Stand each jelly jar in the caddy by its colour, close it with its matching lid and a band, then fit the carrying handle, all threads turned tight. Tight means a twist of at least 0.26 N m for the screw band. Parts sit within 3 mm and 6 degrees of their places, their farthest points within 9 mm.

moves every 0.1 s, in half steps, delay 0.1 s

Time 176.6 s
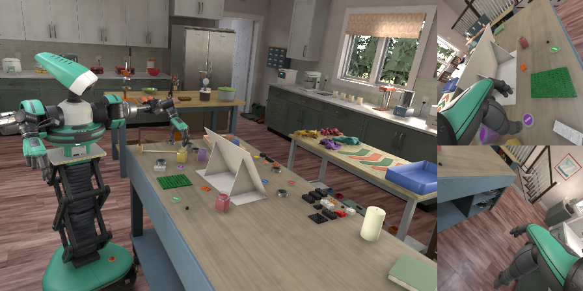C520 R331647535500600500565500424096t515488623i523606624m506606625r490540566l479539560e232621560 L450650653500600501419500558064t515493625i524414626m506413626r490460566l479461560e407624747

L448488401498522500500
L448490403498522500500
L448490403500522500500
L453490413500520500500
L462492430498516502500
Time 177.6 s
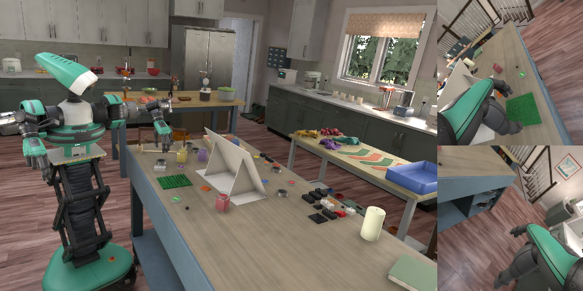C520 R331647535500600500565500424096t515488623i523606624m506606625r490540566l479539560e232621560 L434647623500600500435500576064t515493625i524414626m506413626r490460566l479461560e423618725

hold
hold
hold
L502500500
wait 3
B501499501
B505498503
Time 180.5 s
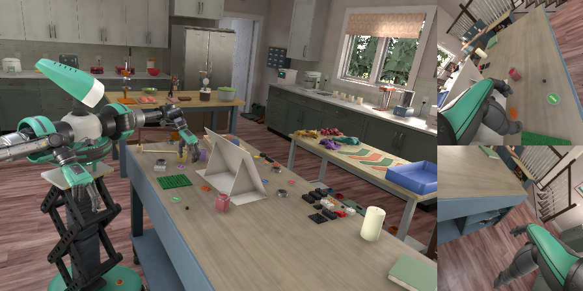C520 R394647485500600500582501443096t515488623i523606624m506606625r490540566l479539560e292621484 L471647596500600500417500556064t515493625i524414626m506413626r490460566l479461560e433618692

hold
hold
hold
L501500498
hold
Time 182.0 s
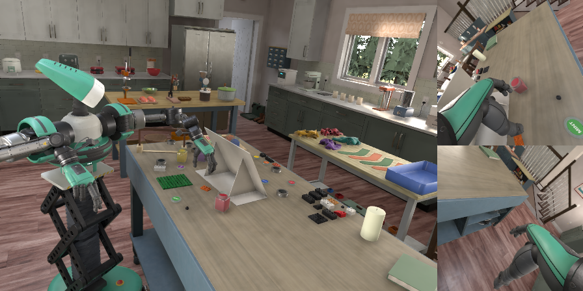C520 R394647485500600500583500444096t515488623i523606624m506606625r490540566l479539560e292622484 L492653580499600501418499557074t515498625i524409626m506408626r490460566l479461560e444619673

L586532432e521506412
L578540438e517512413
L554554459499500497500e509520442
L531546477
L513526492
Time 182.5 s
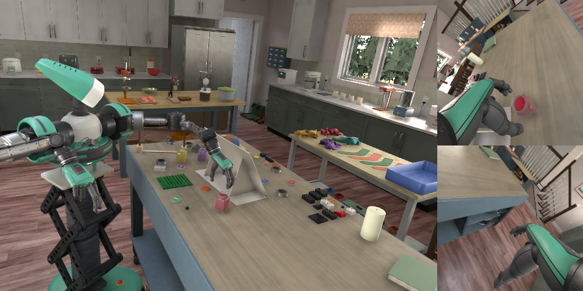C520 R394648485500600500583500444096t515488623i523606624m506606625r490540566l479539560e292622484 L511663564499600501418498557074t515498625i524409626m506408626r490460566l479461560e450621652

hold
hold
hold
L506516496
L510536491500502500500
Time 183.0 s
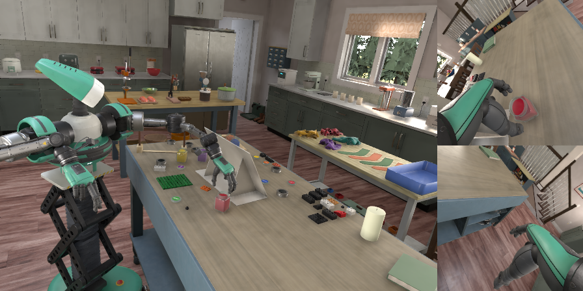C520 R394647485500600500583500444096t515488623i523606624m506606625r490540566l479539560e292621484 L513667563500600500418500557074t515498625i524409626m506408626r490460566l479461560e450622650

L507550492
L503552497t500498500i500502500m500503500
L501544503t500493500i500508500m500508500
L499534502t500489500i500511500m500512500
L499516502t500489500i500511500m500512500
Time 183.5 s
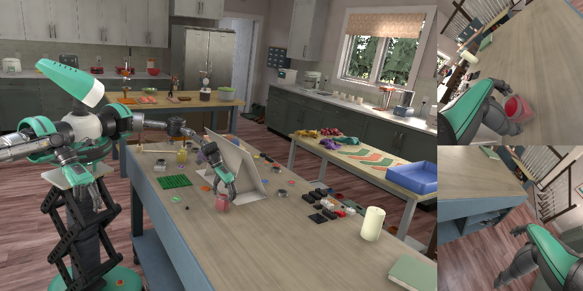C520 R394647485500600500583500444096t515488623i523606624m506606625r490540566l479539560e292621484 L515678561499600500419500558065t515494625i524414626m506414626r490460566l479461560e450627648

L498506499t500490500i500504500m500505500
Lt500502500i499500500
Lt501489499i499506499m500506498r500499499l500500499
L500500500t502475495i499513498m500513496r500500497l500500497
Lt503464491i499518497m500518495l501500497
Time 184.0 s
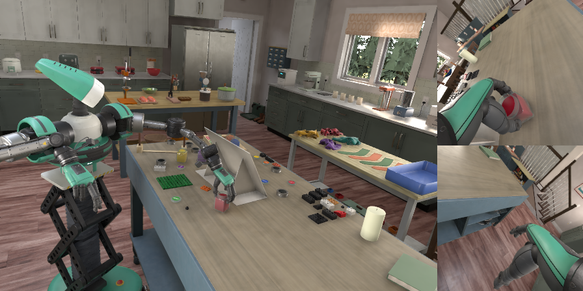C520 R394647485500600500583500444096t515488623i523606624m506606625r490540566l479539560e292621484 L514680561500600500419500558053t515488625i523420625m506420626r490460566l479461560e450627648

Lr500500497
Lt503464491i498520497m499520495r500500497l501499497
R501500503t500503501i500494501m500497500 L500496500r500500497
R513506517500498500500t500508501i500489501m500492500 L499478502r500500497l500500498
R526512536500494500500t500512501i501486501m500488500 L496456505500498500500t502467492i499517497m500517495r500500497l500500498
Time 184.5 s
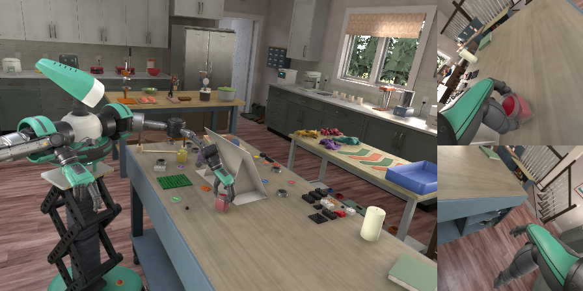C520 R395648486500600500583500444095t515491624i523599625m506603625r490540566l479539560e293621484 L514679562499600500419499558050t515487625i523422626m506422625r490460560l479460555e450627649

R543518561500492500500t500512500i501489500m500488500 L487434527499496497500t501472494i499514497m500514496l500500498
R554522577500490500500t500510500i500496500m500490500 L472424552500492500500t501477496i499512498m500512497r500499498l500499498e494466561
R561526588500488500500t500505500i500498500m500495500 L464422570500490500500t501480496i499510498m499511497l500499498
R563526589500488500500t500505500i500498500 L460428575499490502500t501481497i500509499m499510498r499499498
R563526589500488500500t500511500i500493500m500496500r500501498l500500498e594506498 L459432579500492500500t501480497r499499499l500499499
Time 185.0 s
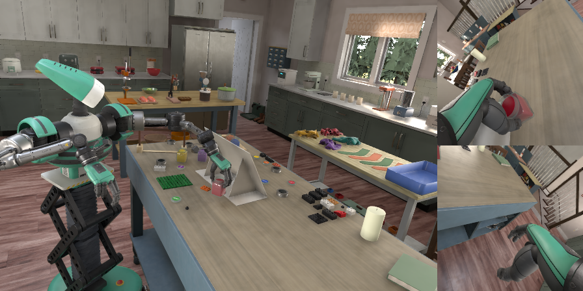C520 R407653503499600500587501451070t515505624i524589626m506590625r490540566l479539560e307624481 L509663572501600500415501553051t515487624i524422625m506422625r491459558l479459552e449622659

R564526587500488500500t499500500i500499500m500499500r499500500l500499500 L459430577502492501500t501472494i499513498m500514496
R562526586499486497500t500497500 L457430576501490503500t502466492i498516497m500517495r500498499
R562530586501486498500i500503500r500500501l500500501 L457432576501490503500t502465491i498517497
R562528586501488498500 L459432579499490502500t503464491i499518497m499519495
R562526586500488500500e593508529 L459432579499492502500t502465492m499518495
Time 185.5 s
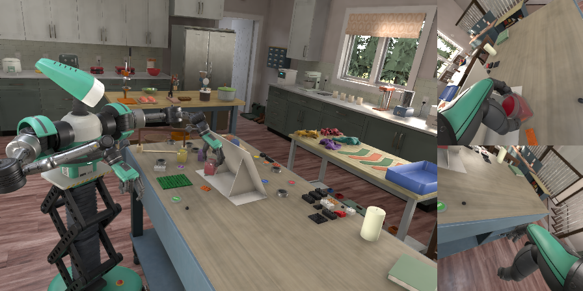C520 R423660525499600500592501461067t515506624i524588626m506588625r490540566l479539560e331627482 L499647592501600500411501546050t515487624i524422625m507422626r490457556l478459551e442617678

R562524586501488498500e588504534 L459432579502492501500t502467492i499517497
R564526587501488498500 L457430576502492501500t502471494i498514498m499515496
R562526586501488498500 L457430576501490503500t502475496i499512498m499513497
R562528586500488500500 L457430576499490502500t501478496i499510498m500511497
R562528586500488500500 L459432577500490500500t501480497i499509499m500510498
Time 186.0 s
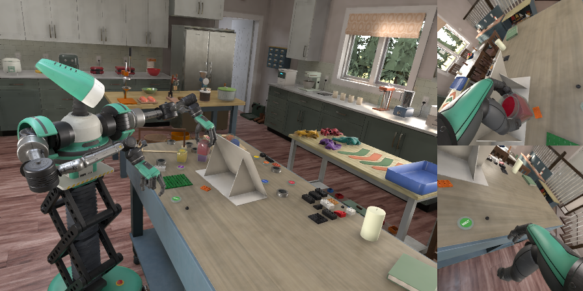C520 R441668550499600500596501472068t515505624i524588626m506589625r490540566l479539560e358630495 L487628613500600499407501538050t515488624i524422625m506422626r490457556l478459551e432616693

R562526586499488497500e570506562 L460434575502492501500t501481498
R562526584499488497500e563504564 L467444561501494503500t502475496i499512499m499513497
R563528582501488498500e559506569 L475458544499496502500t502469493i499515497m500516495
R558540579501488498500 L488478523t503466492i499516497m500517495
R551546568501488498500 L495490509502498501500
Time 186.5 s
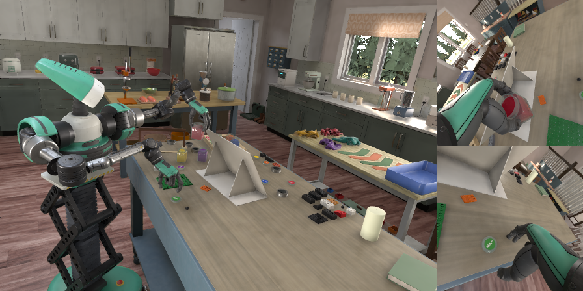C520 R457676572499600500598501482068t515505624i524588626m506589625r490540566l479539560e375632512 L480617627500600499405501533050t515487625i524422626m507422626r490457556l478459551e426617699

R535550546501492498500 Lt503467492
R518542523 Lt502469493i499515497m499516495
R504526506 Lt502471494i499513498m499514496
L498496499t502474495i499512498
Lt502476496i499511498m499512497
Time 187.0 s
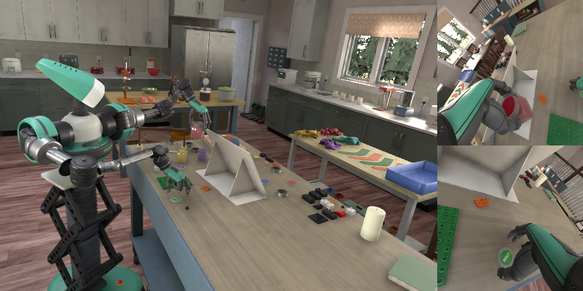C520 R462684579500600500599500486068t515505624i524588626m506589625r490540566l479539560e378636519 L480617627500600500405500532050t515487625i524422626m506422626r490457556l478459551e426616699

Lt502477496
R500500500 Lm500511497
hold
R499500497 Lt501474495i499512498m500513497
R498502493 Lt501471494i499514498m499515496
R498504489 Lt502470494
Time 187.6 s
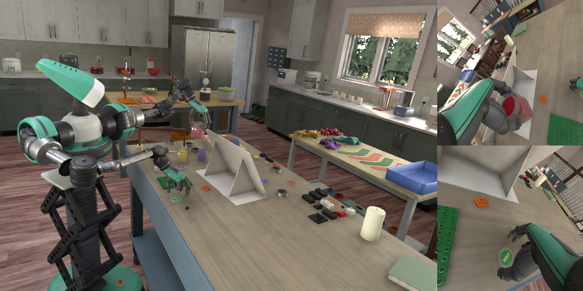C520 R462684578500600500599500486068t515505624i524588626m506589625r490540566l479539560e378637519 L480617627500600500405500532050t515487624i524422625m507422626r490457556l478459551e426616699

R498504489
R498504489 Lt502471494
R497504490500498500500
R497506490
R497506490
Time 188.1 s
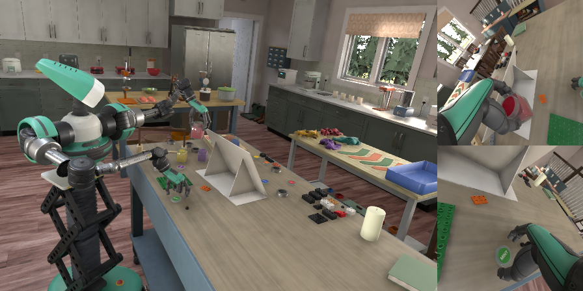C520 R461686576500600500599500487068t515505624i524588626m506589625r490540566l479539560e376637517 L480617627500600500405500532050t515487624i524422626m506422626r490457556l478459551e426616699

R499508491 Lt502472495
R499510496
R499510497
R498510499 Lt502473495i499513498m500514496
R498510499
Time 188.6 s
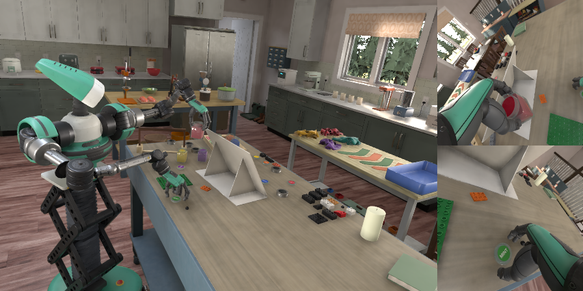C520 R461688574500600500599500487068t515505624i524588626m506589625r490540566l479539560e376638516 L480617627500600500405500532050t515487625i524422626m506422626r490457556l478459551e426616699

R498512499
R500512500e502498501
R500512500
R499510502
R497510501 Lt502474495i498512498m499513496
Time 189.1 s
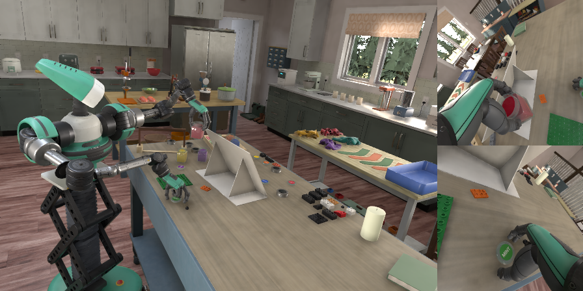C520 R461691574500600500599500487068t515505624i524588626m506588625r490540566l479539560e376639516 L480617627500600500405500532050t515487625i524422626m507422626r490457556l478459551e427617699

R498498499m501500500
hold
Lm499513497
hold
hold
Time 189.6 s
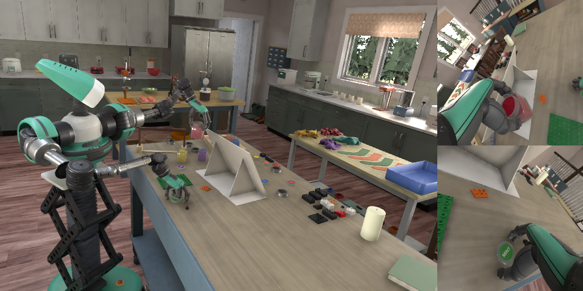C520 R461691574500600500599500487068t515505624i524588626m507588625r490540566l479539560e376639516 L480617627500600500405500532050t515488625i523422626m506422626r490457556l478459551e426617699

hold
Rt500504500i500497500m500497500 Lt502471494i500514498m500514496
Rt500509500i500492500m500491500 Lt502470494
Rt500512500i500489500m500488500
Rt500511500i500489500m500489500 Lt501471494
R497498501t500506500i500497500m500498500r500500499l500500499
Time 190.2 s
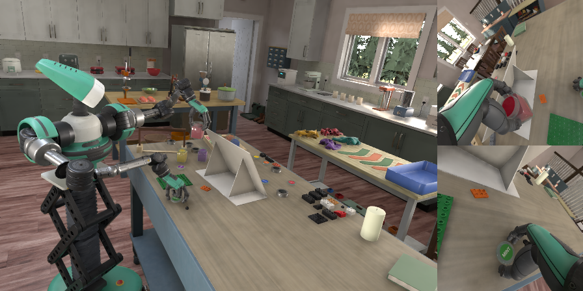C520 R461691574500600500599500487053t515513624i524581626m507580625r490540566l479539560e376639516 L480617627500600500405500532050t515487625i524422626m506422626r490457556l478459551e426617699

Rt501515498i499494499m500495499r500500497l500500497 Lt501473495i498513498
Rt502524495i499489498m499491497l501500497
Rt502523495i499487498m499490497r500500497
Rt502525494i499484497m500488497r500500497l501501498
Ri498483497m500488497l501500498
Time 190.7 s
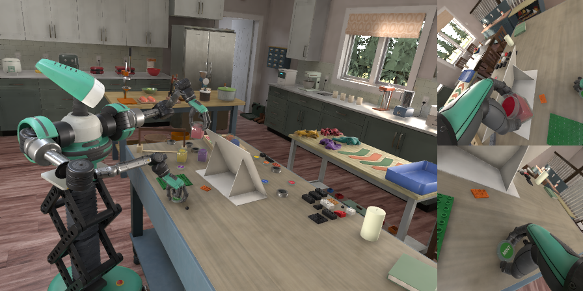C520 R461691574500600500599500487042t515519624i524578625m506575624r490540563l479539557e376639516 L480617627500600500405500532050t515487625i524422626m506422626r490457556l478459551e426617699

Rr500500497l500500498
Rr500500497l500500498 Lt502472494
hold
Rt502524494i499485498m500490498r500501497l500501498
hold
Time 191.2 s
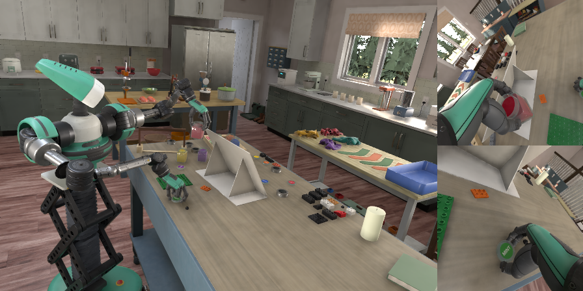C520 R461691574500600500599500487042t515518624i524577625m506574624r490540559l479540553e376639516 L480617627500600500405500532050t515487624i524422626m506422626r490457556l478459551e426617699

Rt502523495i499486498m500491498l500501498
R498498499t501521496i498487498m500492498r499501499
Rt501519496i498488498l500501499
Rt501517496i498490498m500494498r500502499
Rt501515497
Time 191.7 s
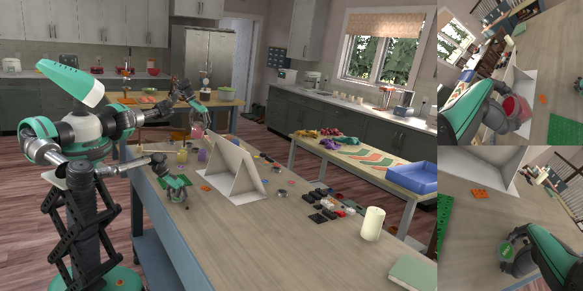C520 R461691574500600500599500487043t515518624i524578625m506574625r490542556l478542551e376639516 L480617627500600500405500532050t515487624i524422626m506422626r490457556l478459551e426617699

Rr500501499
R498484499t502520496i499488498m500492498 L494496487500504500500
R497462497500502500500t502525494i499486497m500491497 L486494466500508500500
R484446480500506500500t502526493i499485497m500490497 L477492437500514500500
R464444452500508500500i498484497m500489497 L468490413500520500500t502473495
R447446427500510500500t503526494e455476434 L464502401500524500500
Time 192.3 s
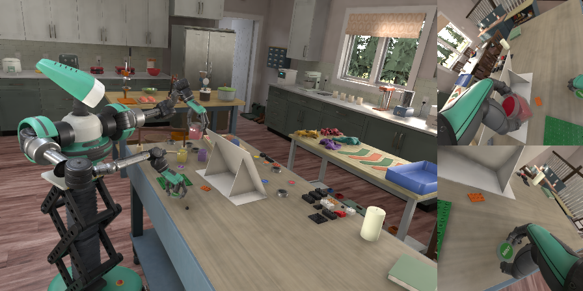C520 R459683572500600500599500484042t515518624i524577625m506574625r490543556l478542551e375637514 L477616619500600500408500539050t515487624i523422626m506422626r490457556l478459551e429615696

R437452418500512500500e444476428 L464520401500524500500
R435454417500512500500t503524495i498486498m500491498e437478430 L470534420500520500500
R435458417501512503500t502523495m500492498e434482438 L477538444498516499500
R437458418501512503500t502520496i499487498m500493498e431482443 L487526468498510499500
R436456419499512502500t501519496i499488498e429482448
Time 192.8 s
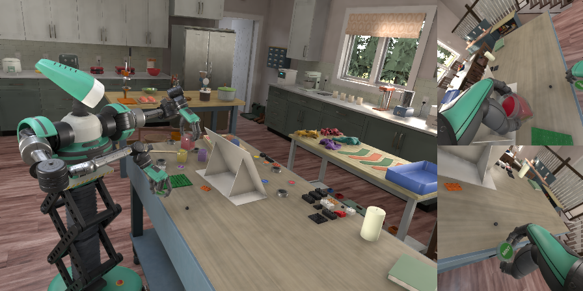C520 R444672551500600500597500474042t515518624i524577625m506574625r490543556l478542551e361631497 L470623599500600500416500555050t515487624i523422626m506422626r490457556l478459551e436614687

R435456419499514502500t501518497m501494499e424482451
R435456417499514502500t501517497e420482456
R435458417499512502500t501518496e416482461
R435458417500512500500m500493498e413482469
R435458417500512500500e412484474
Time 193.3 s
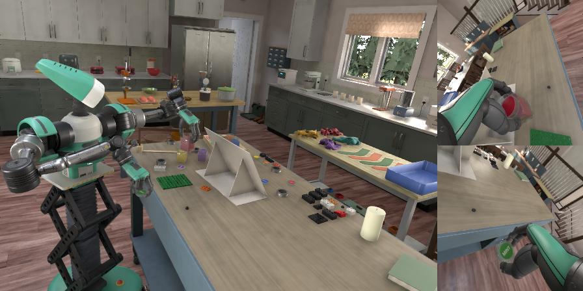C520 R428661530501600500593499464043t515518624i524577625m507574625r490543556l478542551e341627485 L470624598500600500417500555050t515487624i523422626m506422626r490457556l478459551e436614687

R437458418499512502500t502520496i498488498m500492498e410484478 Lt501474495i500513498m500513496
R437458418499512502500t503523495i498486498m500491498e414484486
R437458418499512502500t503524494m500490497e414482492
R437456418500512500500
R436456419500512500500t502524495
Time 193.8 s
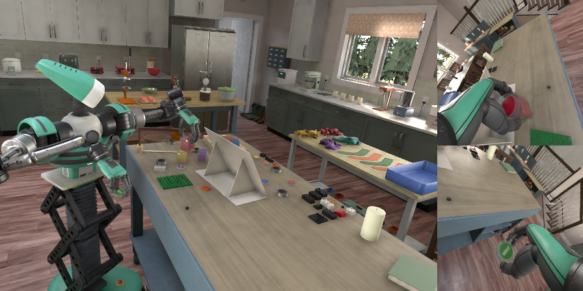C520 R412650509500600500589500454042t515518624i524577626m507574625r490543556l478542551e318623480 L470624598500600500417500555050t515487624i525422626m507422626r490457556l478459551e436614687

R436458419500512500500t502522495m500491497
R437458418499512502500
R446464429499510502500t501520496i498487498m500493498
R457470445500508500500t501519497i498488498
R474482466500506500500t501518497i498489498m500494499
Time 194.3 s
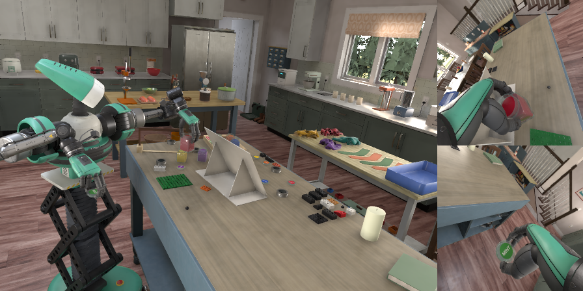C520 R396640488501600500584499445042t515518624i524577626m507574625r490543556l478542551e296620483 L470624598500600500417500555050t515487624i525422626m507422626r490457556l478459551e436614687

Rt501518497
R499498497i499489498
hold
R500498500
Lt502475496i498512498m499513497
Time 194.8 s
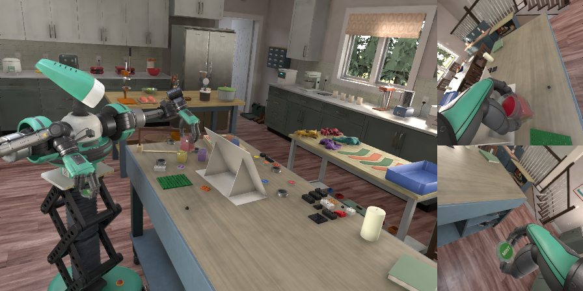C520 R394639486500600500583500444043t515518624i524577626m507574625r490543556l478542551e295620483 L470624598500600500417500555050t515487624i525422626m507422626r490457556l478459551e436614687

hold
Rt502517497 L496496499
Lt502473495
Lt503471494i499513497m499514496
Rt501517497
